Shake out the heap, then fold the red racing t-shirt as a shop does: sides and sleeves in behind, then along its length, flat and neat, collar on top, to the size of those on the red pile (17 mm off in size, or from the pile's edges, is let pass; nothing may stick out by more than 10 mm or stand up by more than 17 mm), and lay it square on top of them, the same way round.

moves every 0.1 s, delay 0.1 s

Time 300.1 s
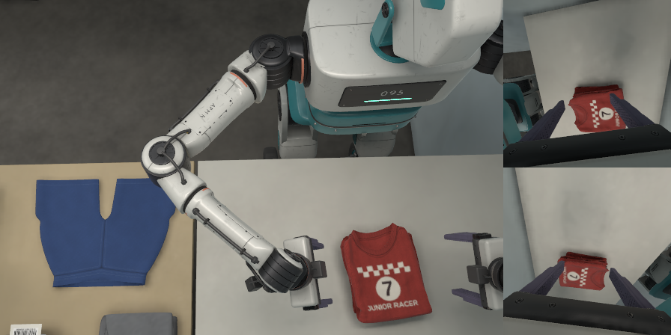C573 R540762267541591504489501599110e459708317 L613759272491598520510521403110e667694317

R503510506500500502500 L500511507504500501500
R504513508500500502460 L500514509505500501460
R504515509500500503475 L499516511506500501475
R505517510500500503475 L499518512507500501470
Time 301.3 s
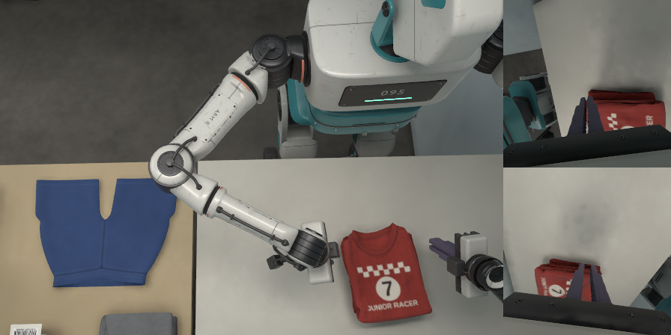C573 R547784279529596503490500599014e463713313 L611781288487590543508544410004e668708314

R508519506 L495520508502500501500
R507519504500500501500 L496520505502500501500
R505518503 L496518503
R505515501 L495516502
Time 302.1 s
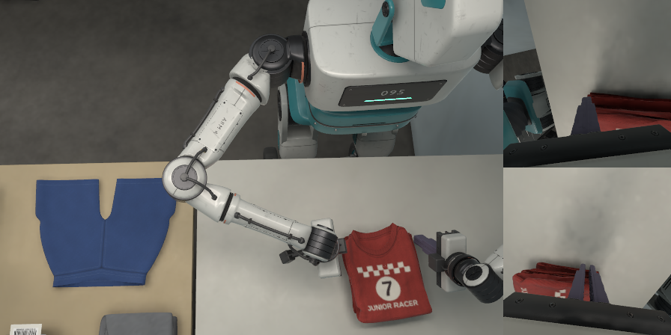C573 R552797282526597503490500599010e467718310 L607795291487588546507547412000e666715313

R500500500
L500500500
hold
R501500500
R503499501
R504499502
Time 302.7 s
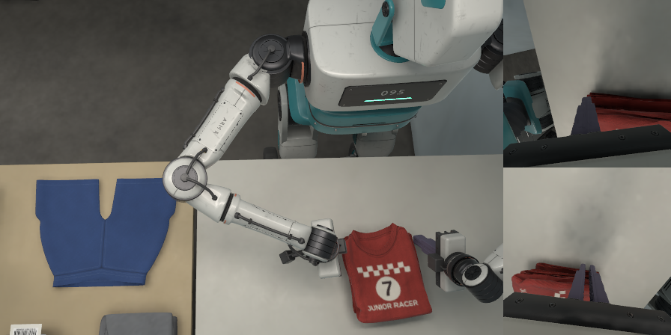C573 R553797282526596503490500599010e468718310 L607795291487588546507547412000e666715313

R505499502
R506499502
R506498503
R506498504e504494497
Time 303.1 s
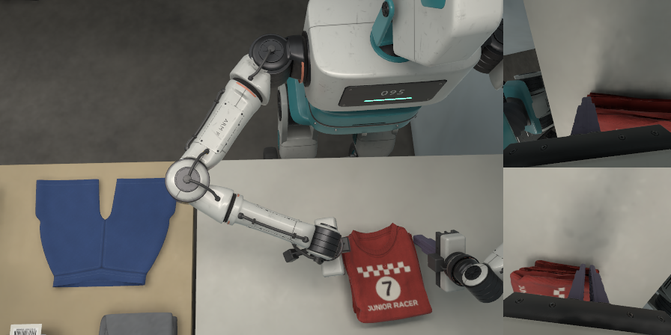C573 R555796283526597503490500599010e469718309 L607795291487588546507547412000e666715313

R505498504e503496498 Le500496498
R505498504e503498498
R505499504e503499498
R504499503e502501499
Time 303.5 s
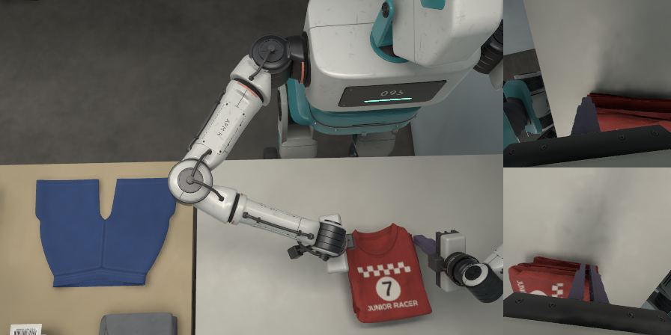C573 R557795285526597503490500599010e471717308 L607795291487588546507547412000e666714313

R502499502e502500499
R501500501
R501501501
hold
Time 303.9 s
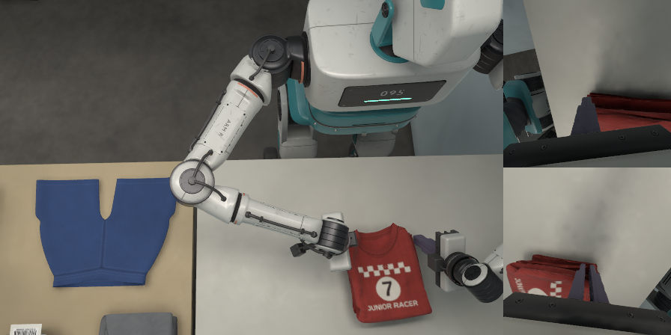C573 R558795286526597503490500599010e471717308 L607795291487588546507547412000e666714313

hold
R500500500
hold
L500499500
L501496500
L501493500
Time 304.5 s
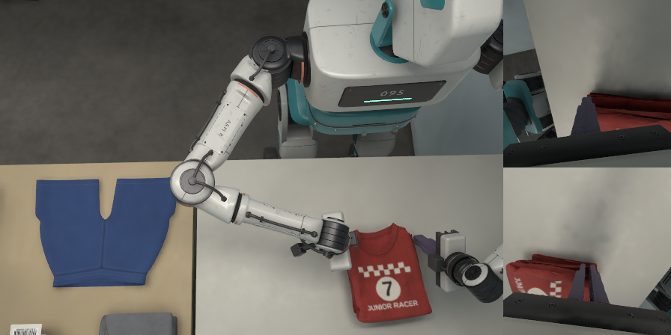C573 R559795286526596503490500599010e471717308 L607794291487588546507547412000e666714313

L501491500
L500489500
L500488500
L498488500
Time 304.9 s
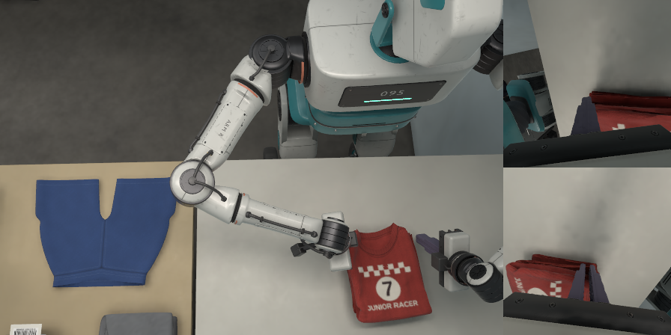C573 R559795286526596503490500599010e471717308 L608789291487588546507547412000e667712314

L495487500
L492488499
L489491499
L487495499
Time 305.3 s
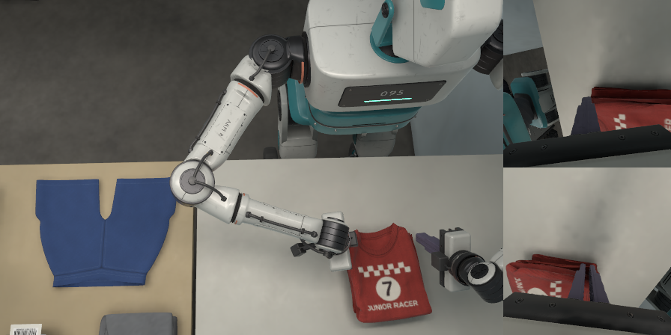C573 R558795286526596503490500599010e471717308 L604784291487588546507547412000e665710313

L486499498
L485502498
L486504499e487499494
L489506499
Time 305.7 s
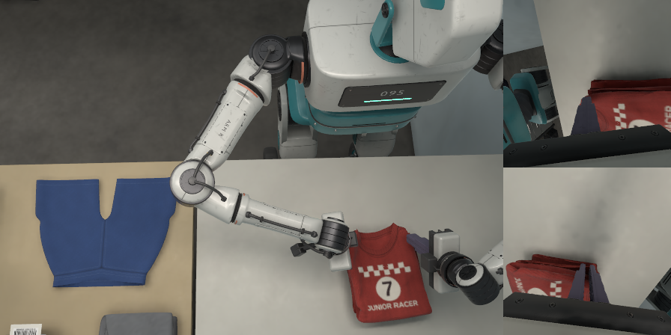C573 R558795286526597503490500599010e471717308 L598785290487588546507547412000e660710310

L494507499
L498510500
L499511500
L500510500
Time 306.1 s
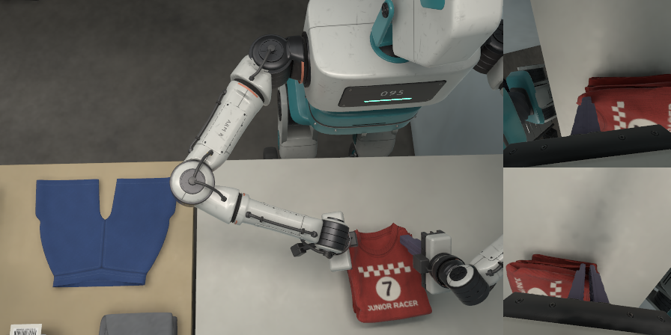C573 R559795286526597503490500599010e471717308 L596789290487588546507547412000e658712310

L500509500
L500506500
hold
hold
